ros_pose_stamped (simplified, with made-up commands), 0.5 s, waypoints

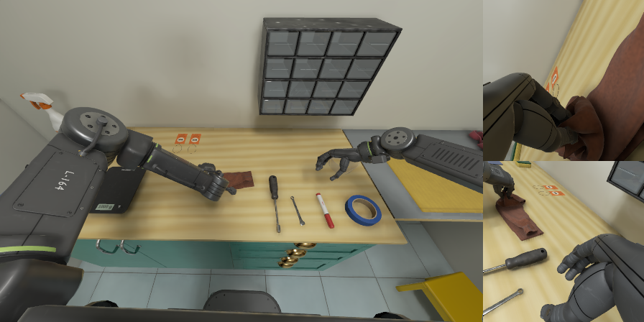R 492 -272 1041, -28 34 -90, 77 64 0, 40, tips 13 13 104, 18 66 106, 3 65 105, -11 66 102, -23 68 92. L 533 158 935, 18 42 -89, -97 -6 -23, 0, tips 11 -30 105, 18 -41 105, 4 -42 105, -10 -38 102, -23 -40 92. Base. Head 2 49. Camera 133 1 1501, 66 2 -75, 3 -100 0
right_pose: {position: {x: 0.4923, y: -0.2720, z: 1.0410}, orientation: {x: -0.412, y: -0.883, z: -0.095, w: 0.204}}
right_gripper: {position: 0.0402}
right_thumb: {thumb_x: 0.0129, thumb_y: 0.0128, thumb_z: 0.1045}
right_index: {index_x: 0.0176, index_y: 0.0658, index_z: 0.1055}
right_middle: {middle_x: 0.0032, middle_y: 0.0655, middle_z: 0.1052}
right_ring: {ring_x: -0.0105, ring_y: 0.0659, ring_z: 0.1024}
right_little: {little_x: -0.0233, little_y: 0.0680, little_z: 0.0920}
left_pose: {position: {x: 0.5331, y: 0.1584, z: 0.9351}, orientation: {x: -0.725, y: 0.647, z: 0.073, w: 0.222}}
left_gripper: {position: 0.0000}
left_thumb: {thumb_x: 0.0107, thumb_y: -0.0299, thumb_z: 0.1050}
left_index: {index_x: 0.0179, index_y: -0.0407, index_z: 0.1051}
left_middle: {middle_x: 0.0043, middle_y: -0.0416, middle_z: 0.1054}
left_ring: {ring_x: -0.0103, ring_y: -0.0385, ring_z: 0.1023}
left_little: {little_x: -0.0233, little_y: -0.0397, little_z: 0.0921}
base: {forward: 0.0000, left: 0.0000, turn_left: 0.000}
head: {pan: 0.031, tilt: 0.849}

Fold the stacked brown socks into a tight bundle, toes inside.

right_thumb: {thumb_x: 0.0128, thumb_y: 0.0127, thumb_z: 0.1043}
right_index: {index_x: 0.0177, index_y: 0.0661, index_z: 0.1052}
right_middle: {middle_x: 0.0031, middle_y: 0.0662, middle_z: 0.1050}
right_ring: {ring_x: -0.0107, ring_y: 0.0659, ring_z: 0.1025}
right_little: {little_x: -0.0231, little_y: 0.0673, little_z: 0.0919}
left_pose: {position: {x: 0.5332, y: 0.1580, z: 0.9370}, orientation: {x: -0.725, y: 0.648, z: 0.074, w: 0.222}}
left_gripper: {position: 0.0355}
left_thumb: {thumb_x: 0.0121, thumb_y: -0.0106, thumb_z: 0.1042}
left_index: {index_x: 0.0178, index_y: -0.0636, index_z: 0.1055}
left_middle: {middle_x: 0.0032, middle_y: -0.0638, middle_z: 0.1050}
left_ring: {ring_x: -0.0121, ring_y: -0.0673, ring_z: 0.1035}
left_little: {little_x: -0.0244, little_y: -0.0666, little_z: 0.0923}
